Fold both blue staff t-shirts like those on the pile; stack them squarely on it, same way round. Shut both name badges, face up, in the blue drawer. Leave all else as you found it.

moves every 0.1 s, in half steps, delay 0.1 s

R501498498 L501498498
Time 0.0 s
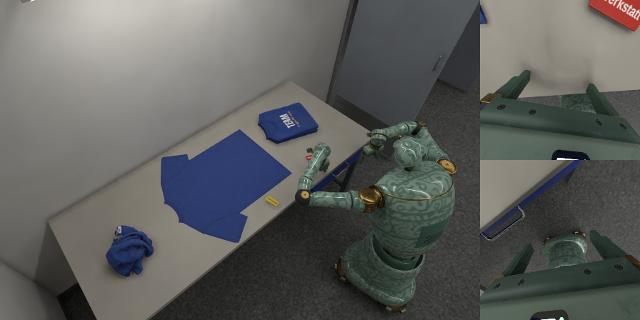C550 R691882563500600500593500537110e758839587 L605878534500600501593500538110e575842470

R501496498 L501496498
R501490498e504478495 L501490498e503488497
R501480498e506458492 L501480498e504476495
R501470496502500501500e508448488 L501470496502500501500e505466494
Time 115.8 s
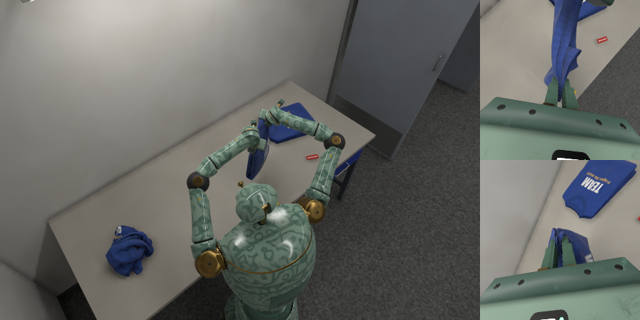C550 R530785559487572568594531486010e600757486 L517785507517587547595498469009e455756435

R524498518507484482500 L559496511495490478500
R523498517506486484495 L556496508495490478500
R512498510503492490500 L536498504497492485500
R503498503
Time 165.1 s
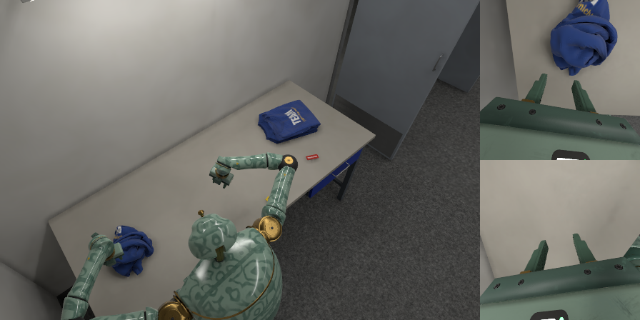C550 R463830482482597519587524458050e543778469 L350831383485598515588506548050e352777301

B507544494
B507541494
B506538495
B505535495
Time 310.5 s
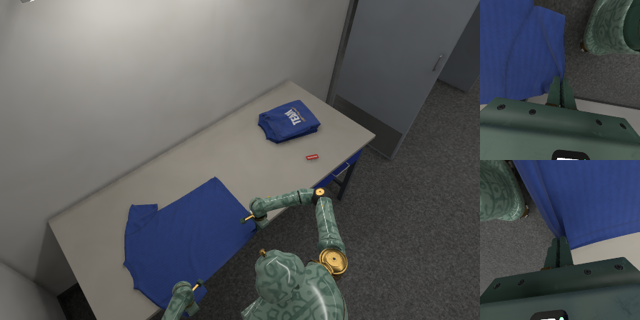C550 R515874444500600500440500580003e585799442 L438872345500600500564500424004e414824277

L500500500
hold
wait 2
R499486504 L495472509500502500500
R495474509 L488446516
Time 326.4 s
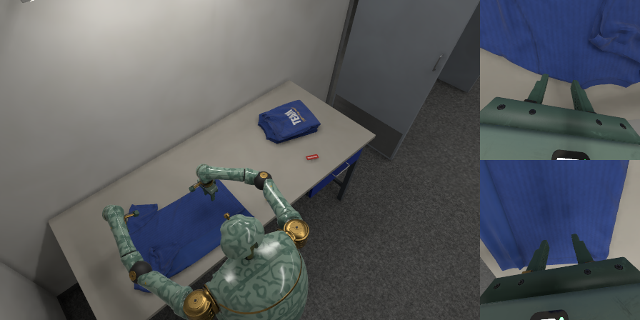C550 R450861485500600499429500570045e522811474 L353856426500600500533500406045e389822367

hold
hold
hold
L500500500
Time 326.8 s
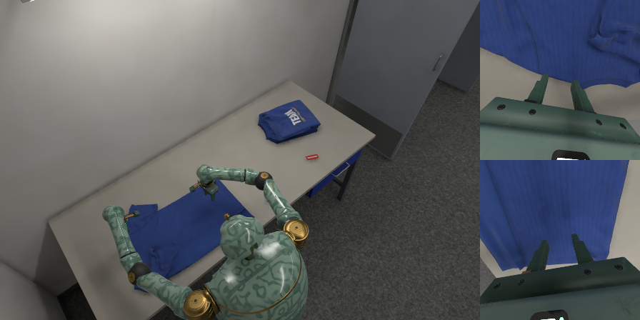C550 R451861485500600500429500570045e522811474 L353856426500600500533500406045e389822366

hold
B502500499
B505499497
B507499496
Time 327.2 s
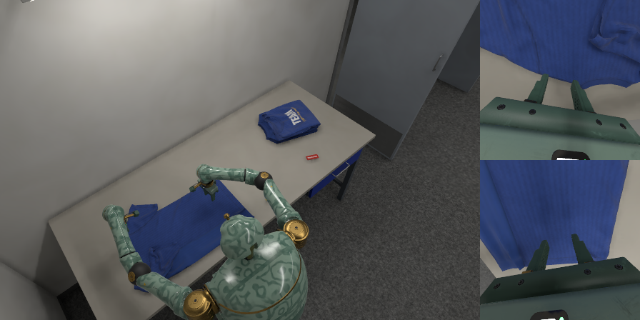C550 R451861486500600500429500570045e522811475 L353856427500600500533500405045e389822368

B509499495
B511499494
B513499493
B514499492
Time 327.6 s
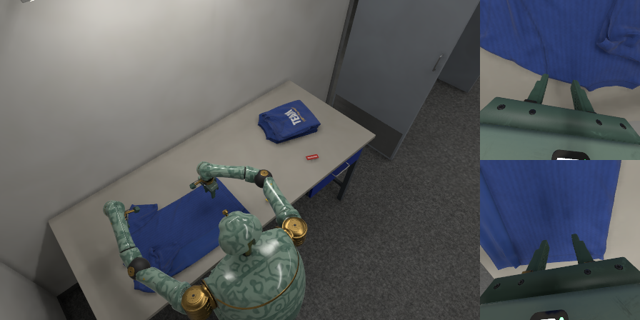C550 R451861491500600500430500572045e522811479 L352856434500600500531500405045e387822374

B516498491
B517498490
R500498500 B518498490
B518498490
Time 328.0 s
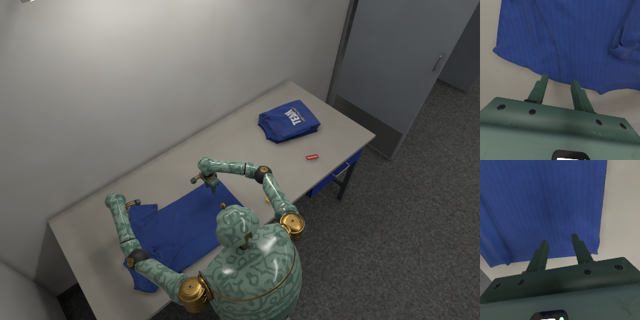C550 R451861500500600500432500574045e522811485 L351856445500600500528500404045e384822384

B518498490
B518498489
B519498489
B518498490
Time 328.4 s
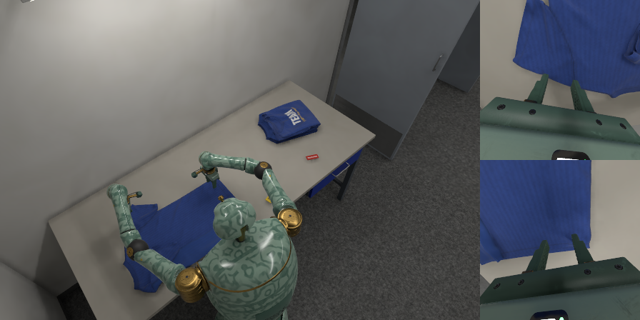C550 R452861509500600500435500576045e523811492 L350856458500600500525500403045e381822396

B517498490
B516498491
B515498492
B513498493
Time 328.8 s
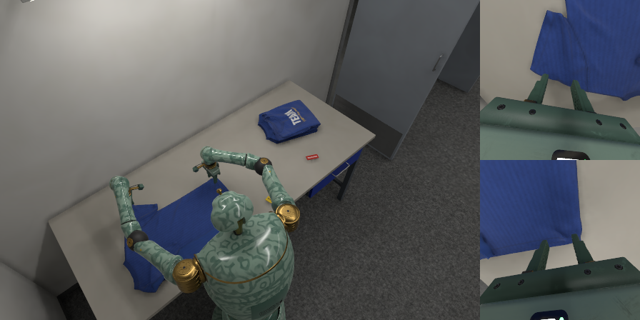C550 R453861517500600500437500578045e523811498 L349856468500600500522500403045e379822406

B511499494
B509499495
B507499496
B505499497
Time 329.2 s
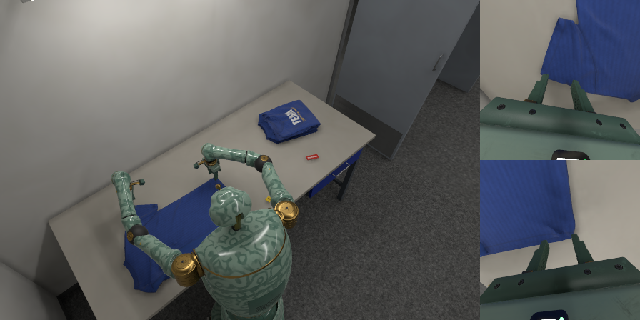C550 R454861521500600500438500579045e524811502 L349856475500600500521500402045e378822411

hold
hold
hold
E505505
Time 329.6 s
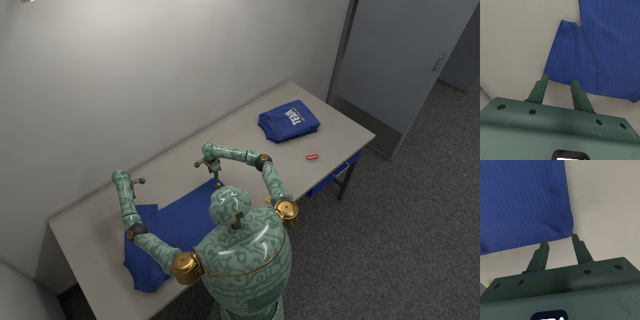C550 R454861522500600500438500579045e524811502 L350856476500600500521500402045e378822412

E515515
E522522
E519520
hold
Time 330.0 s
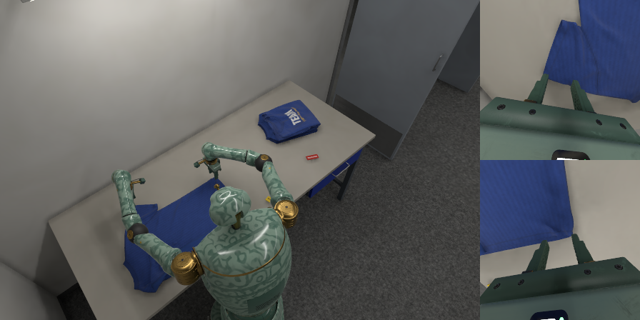C550 R454861522500600500438500579045e524811502 L350856476500600500521500402045e378822412

hold
hold
hold
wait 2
R495526506 L494534510500508500500
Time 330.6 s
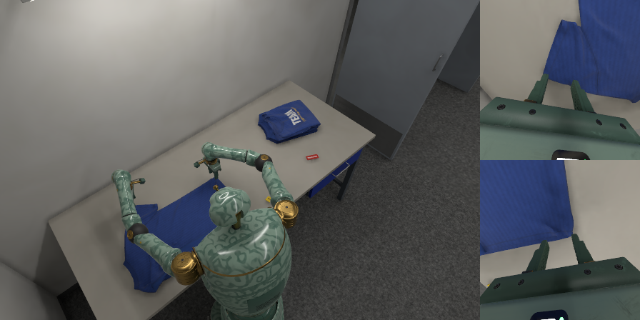C550 R454861522500600500438500579045e524811502 L350856476500600500521500402045e378822412

R487550513 L487568518500518500500
R486558514 L488578521500520500500
R489550509 L490566515500520500500
R496542505 L495554509502514501500
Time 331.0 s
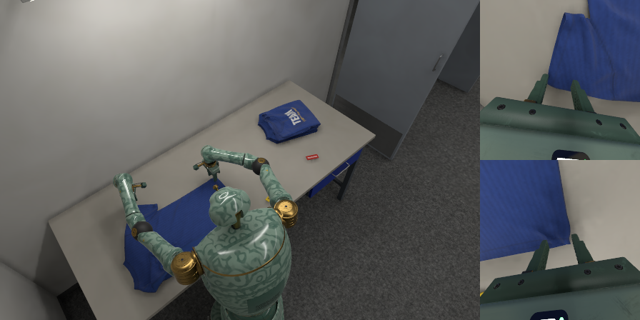C550 R451872525500600499438501579045e520817500 L347871480501600499507499400045e383824417

R497536503 L498546506502508501500
R499530502 L497536503
R500524500 L499524502
L502512501
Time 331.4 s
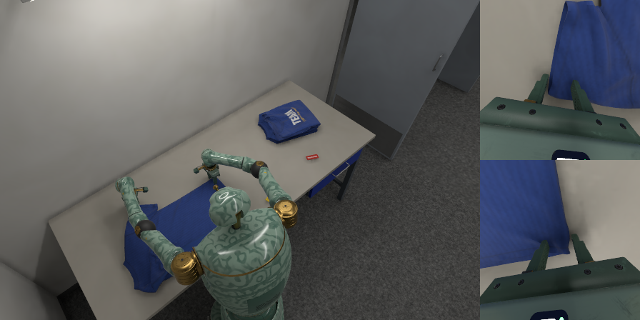C550 R451879525500600500438500579045e519821499 L347879481500600500504500400045e385826419

R501502498
L501500498500500500497
L501500498500500500496
hold
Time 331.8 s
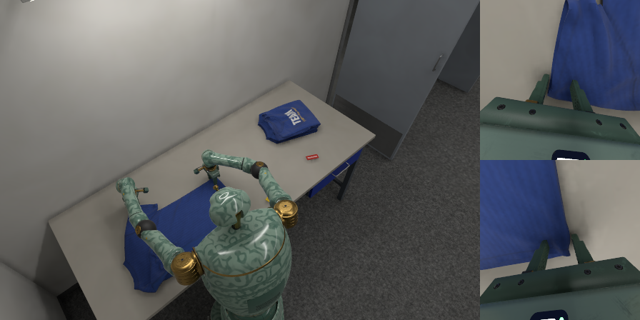C550 R451880525500600500438500579045e519821499 L347879480500600500503500400041e385826419

L500500500500500500503
hold
hold
R500500500
